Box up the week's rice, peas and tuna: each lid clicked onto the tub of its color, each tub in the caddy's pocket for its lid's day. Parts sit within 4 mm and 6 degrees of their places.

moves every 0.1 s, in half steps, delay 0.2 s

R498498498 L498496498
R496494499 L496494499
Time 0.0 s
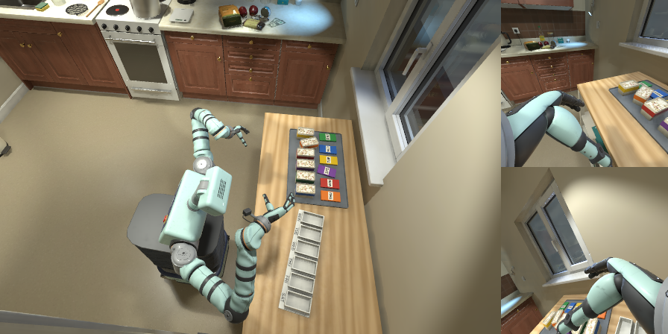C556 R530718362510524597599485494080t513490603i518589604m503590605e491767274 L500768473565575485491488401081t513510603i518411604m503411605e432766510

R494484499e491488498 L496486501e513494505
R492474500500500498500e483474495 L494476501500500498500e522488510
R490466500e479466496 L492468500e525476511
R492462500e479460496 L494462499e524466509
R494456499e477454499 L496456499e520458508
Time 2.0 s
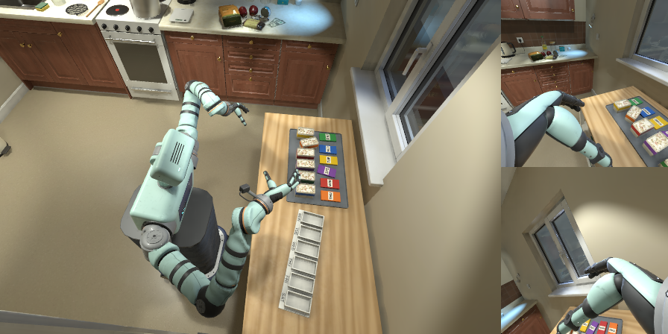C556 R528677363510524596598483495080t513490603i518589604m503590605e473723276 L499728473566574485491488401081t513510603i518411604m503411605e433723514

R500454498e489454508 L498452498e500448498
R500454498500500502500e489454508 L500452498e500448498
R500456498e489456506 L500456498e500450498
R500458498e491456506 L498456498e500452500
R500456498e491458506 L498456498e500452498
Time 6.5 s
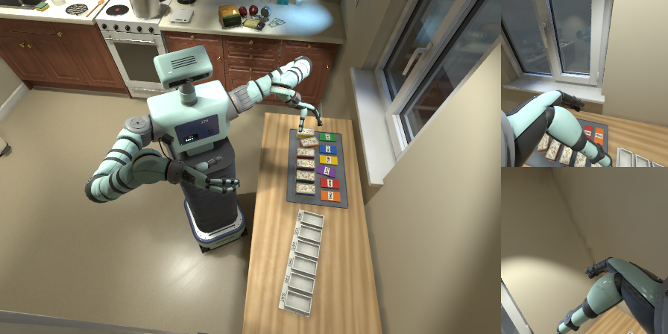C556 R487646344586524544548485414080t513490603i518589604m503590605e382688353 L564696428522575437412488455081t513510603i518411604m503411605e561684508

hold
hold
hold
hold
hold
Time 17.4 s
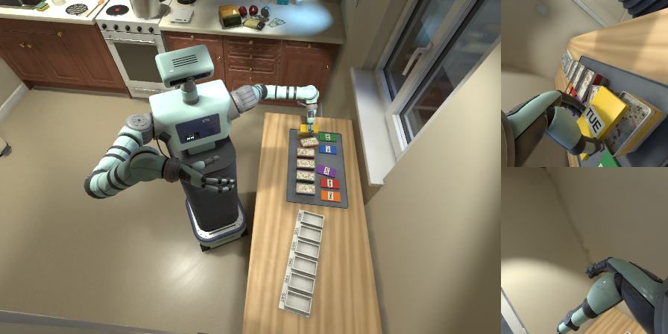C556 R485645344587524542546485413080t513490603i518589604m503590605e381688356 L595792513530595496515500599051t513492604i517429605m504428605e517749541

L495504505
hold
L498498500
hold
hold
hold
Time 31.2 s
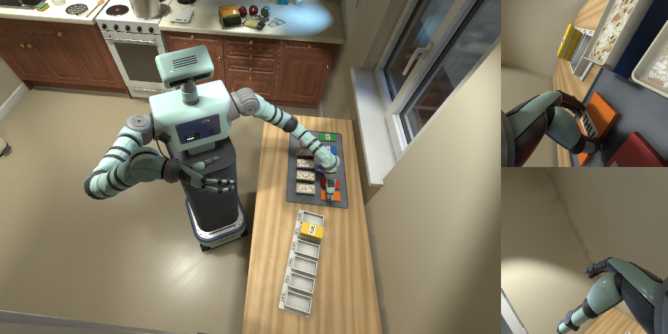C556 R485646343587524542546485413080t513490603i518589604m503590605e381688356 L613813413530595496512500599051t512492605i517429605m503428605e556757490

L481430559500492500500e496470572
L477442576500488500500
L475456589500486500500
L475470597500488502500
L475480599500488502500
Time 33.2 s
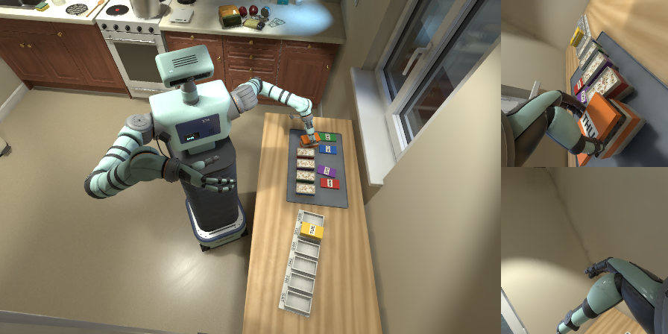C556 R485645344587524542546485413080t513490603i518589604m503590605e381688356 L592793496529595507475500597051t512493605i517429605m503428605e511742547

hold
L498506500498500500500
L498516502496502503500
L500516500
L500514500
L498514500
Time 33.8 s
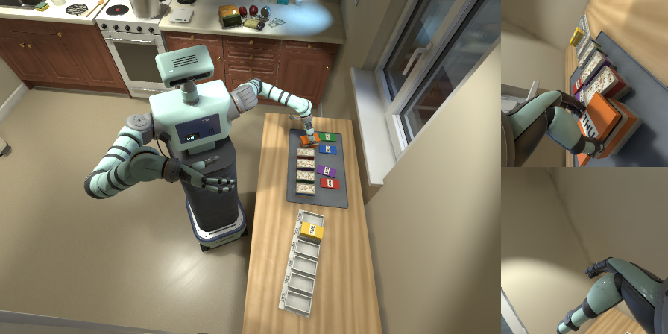C556 R485645344587524542546485413080t513490603i518589604m503590605e381688356 L592796496528596506476501597051t512493605i517429605m503428605e511744546

L498512500
L498512500
L496514501
L496514503
L498518502
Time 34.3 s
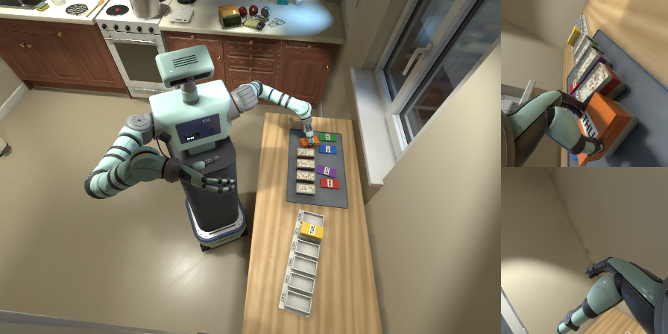C556 R485645344587524542546485413080t513490603i518589604m503590605e381688356 L593800496528596506476501597051t512493605i517429605m503428605e511746544

hold
hold
hold
L501486504
L500456502
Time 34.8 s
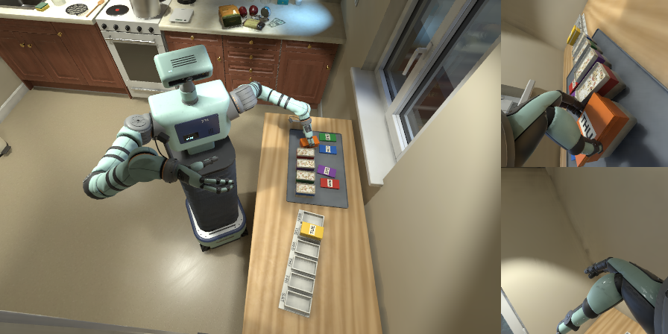C556 R484645344588524542546485413080t513490603i518589604m503590605e381688356 L592801496529596506475502597051t510492604i517429605m502428605e511747544

L502428500500498500500e504466520
L500410498500496500500e500482510
L500402492500496500500i499525495m501510498e504496501
L507406484500496500500t503465491i499524495e517502494
L526432468500494500500e542506485
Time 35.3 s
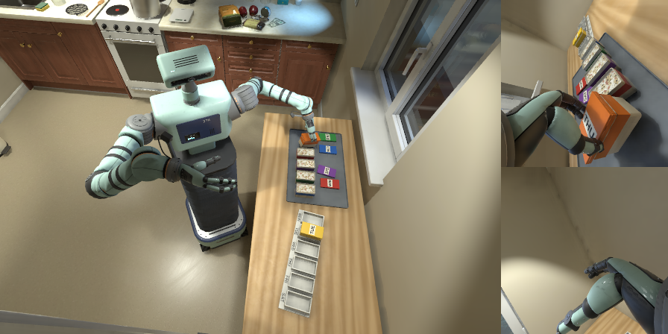C556 R486646344587524542546485413080t513490603i518589604m503590605e381688356 L593788496528596507474501597050t511492605i518429606m503431605e511742547

L545456450500494500500
L558478435500494500500t503467492i499522496m500509498
L563494428500494498500
L557502431500494498500e568516453
L547506441500494498500e556518454
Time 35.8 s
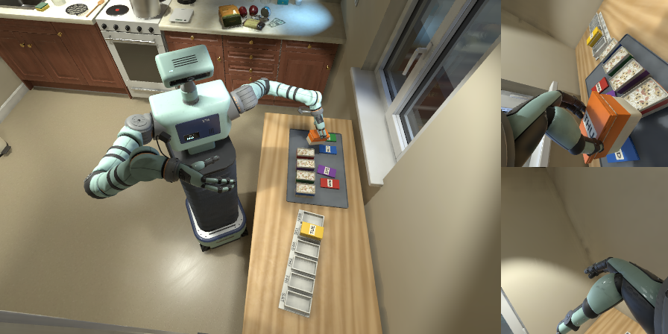C556 R485645344587524542546485413080t513490603i518589604m503590605e381688356 L602773486527596508469500595050t511492605i518429605m504430605e525741543

L529512461i498523496e534514469
L514514479
L503510493
L498504500
hold
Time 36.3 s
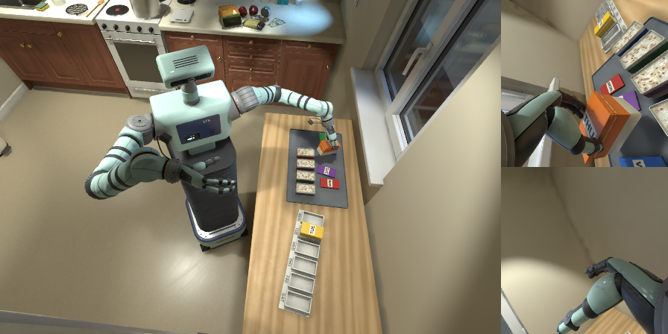C556 R486646343587524542546485413080t513490603i518589604m503590605e381688356 L614777472527596509465501594050t511492605i518428605m503430605e538745533

hold
hold
B501500497
B505498488
B510495476
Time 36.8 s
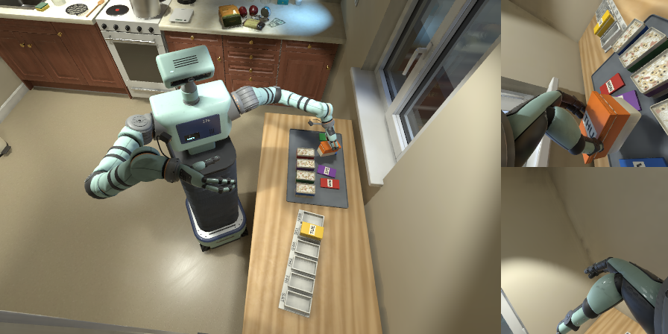C556 R485645344587524542546485413080t513490603i518589604m503590605e381688356 L614778472528596509466501594050t511492605i518428605m503430605e538746533

L497494495500500500500 B515491464
Lt502467492 B520489453
B524487444
B527485436
B529483430
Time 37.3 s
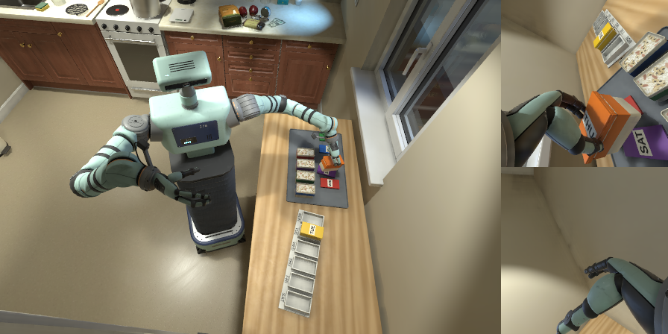C556 R469645331592524530534485407080t513490603i518589604m503590605e369688356 L613778441528596505478501598050t511492605i518428605m503430605e544746514

B530482426
B531482424
B531482425
B529483429
B527484435
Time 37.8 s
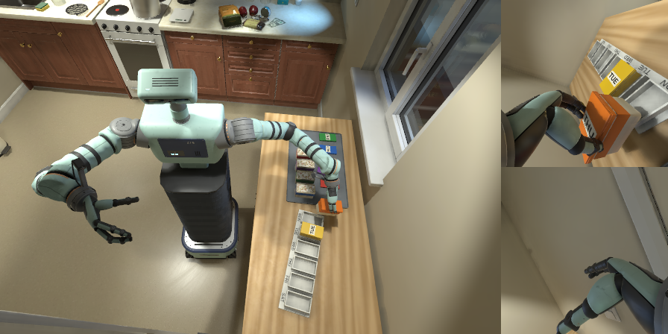C556 R428646309597524504508485401080t513490603i518589604m503590605e340688361 L597778376529596497505501600050t511492605i518428605m503430605e551746467

B524486442
B521488450
B516491461
B511494473
B506497486
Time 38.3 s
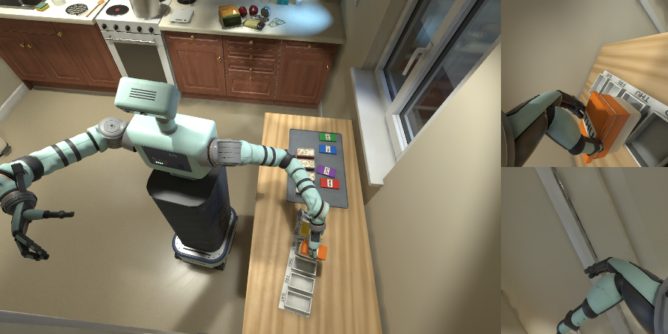C556 R391646301595524482486485402080t513490603i518589604m503590605e316688372 L571778328528596491528501596050t511492605i518428605m503430605e546746425

hold
hold
Lt501467492m501510498
hold
hold
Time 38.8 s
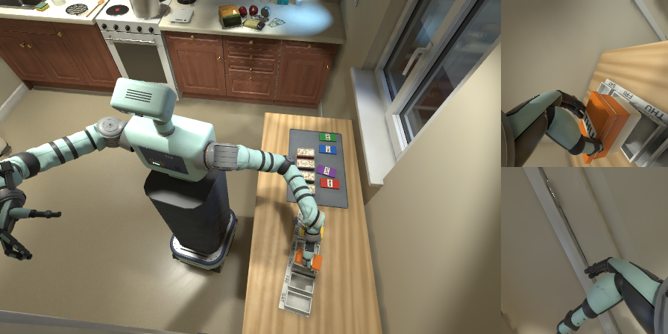C556 R386645301595524479482485403080t513490603i518589604m503590605e311688375 L566778321527596490531501595050t511492605i518428605m503430605e543746416

hold
hold
hold
hold
L500498508492496491500
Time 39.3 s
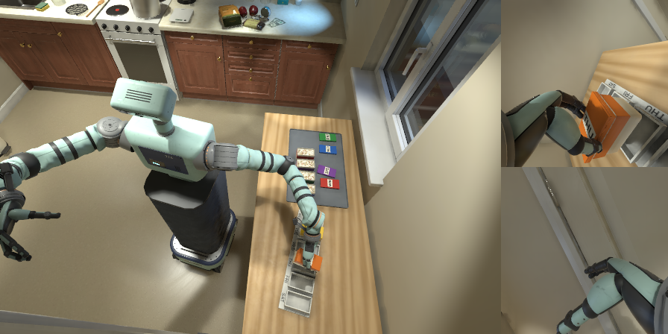C556 R385646300595524479482485403080t513490603i518589604m503590605e311688375 L566778321527596490531501595050t509492604i518428605m503430605e543746416

L500502510486494480500
L498506513485492477500
L498512511485492478500t504467492
L500530508491496486500
L499544504
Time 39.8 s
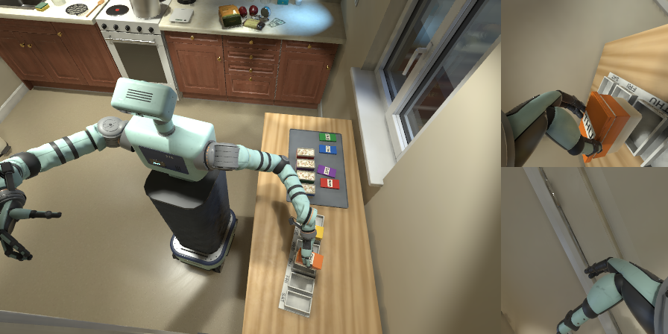C556 R385645301595524479482485403080t513490603i518589604m503590605e311688375 L567780323540590483527506596050t509492604i518428605m504430605e539751420

L498536502
L498522502
L498508502
L497500505
L497496505t505467492
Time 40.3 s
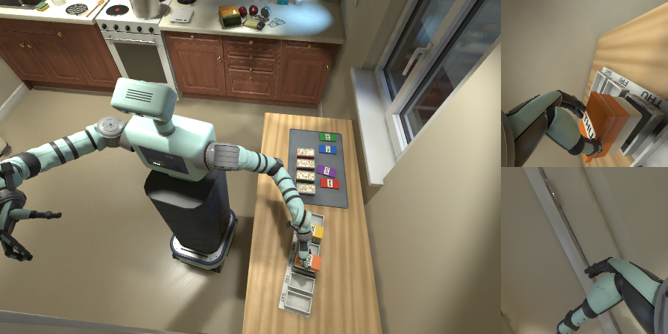C556 R386646300595524479482485403080t513490603i518589604m503590605e311688375 L567789323544588481526507596050t509492604i518428605m504430605e532758422

hold
hold
hold
hold
L496496501497498496500
L496498499497498495500
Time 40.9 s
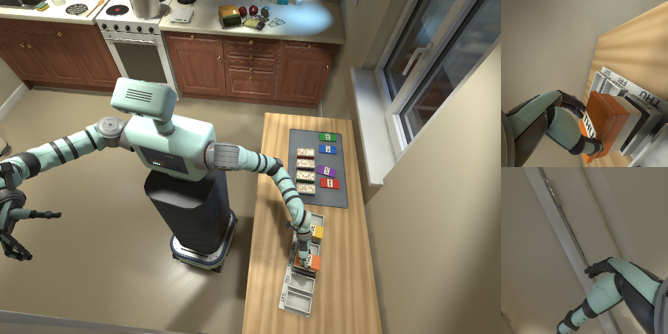C556 R385646300595524479482485403080t513490603i518589604m503590605e311688375 L567790323544588481526507596050t511492605i518428605m504430605e532758422

L496504501
L496512503500500498500
L498518502e485516497
L498522502
L498524502
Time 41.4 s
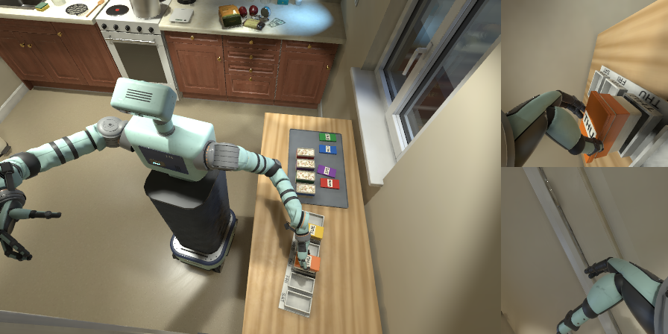C556 R385646300595524479482485403080t513490603i518589604m503590605e311688375 L566792322547586481526508596050t511492605i518428605m504430605e530760421

L498522502t502474496i499518498m500507499
L498514502t501491500i500506500m500503500
L499506504t500501500i500499500m500499500
L499500504t500501500i500499500m500498500
Lt500501500i500499500
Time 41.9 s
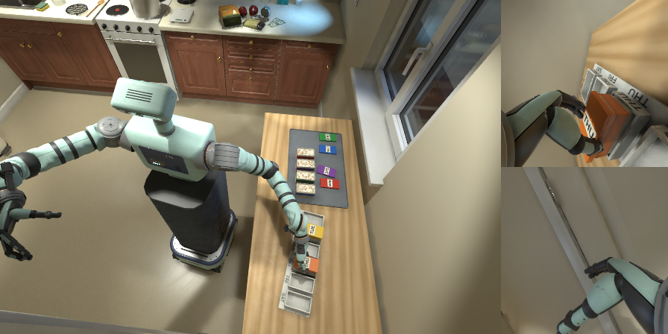C556 R385646300595524479482485403080t513490603i518589604m503590605e311688375 L567799322547586480526508596051t511493605i518428606m504430605e527763421

Lt502493500i499504500m500502500
Lt503484499i499510500m500505500
Lt503480497i499513499m501507499
Lt502486499i500509500m501504500
Lt502497500i500503500m501499500
L498496502t501505500i500498500m500496500
L498492502t501504500i499500500m500497500
L503478505t501509500i500496500m500492500
L509462514500502500500t501506500i500495500
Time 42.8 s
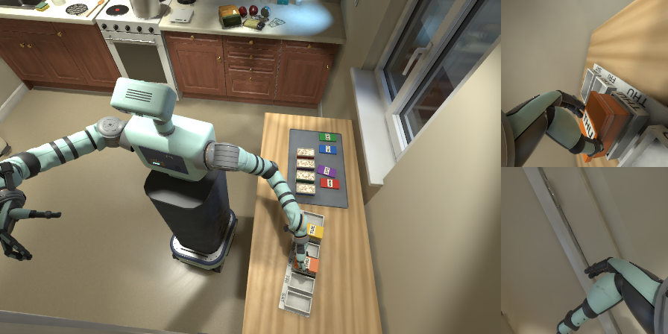C556 R385646301595524479482485403080t513490603i518589604m503590605e311688375 L566799323547586480526508596054t512493605i518425605m503428605e527764421

L524458536505514505500m500496500
L540462557510524510500i500499500e554422536
L550474567513528514500i500501500m500501500e546426527
L553486571515532513500e536440515
L553494569515532513500
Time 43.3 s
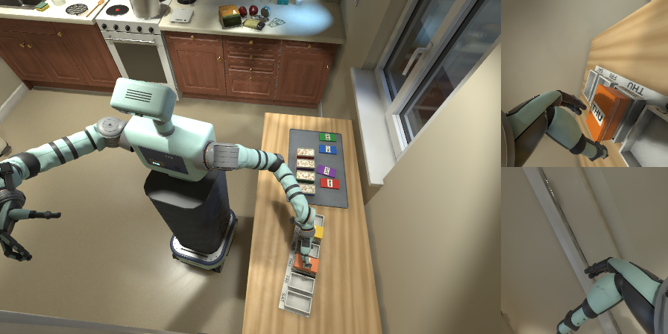C556 R385645301595524479482485403080t513490603i518589604m503590605e311688375 L571792330542589480534505594067t513500605i518420605m503421605e535753427

L550498563513530514500
L539500549508522511500
L526502536505514505500
L513504522
L504504511
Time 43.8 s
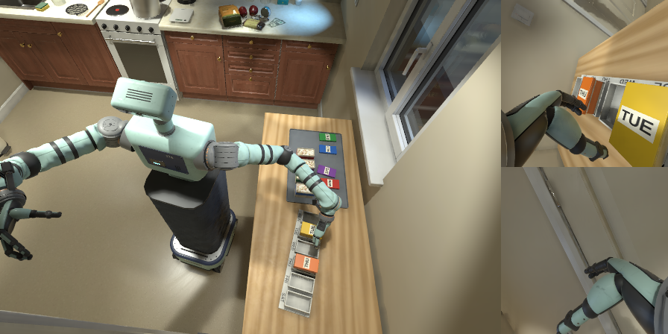C556 R385645301595524479482485403080t513490603i518589604m503590605e311688375 L584791347525595481558501581066t513500605i518421605m503422605e542741427

L499502504502500500500
hold
hold
B499500501
B495502507
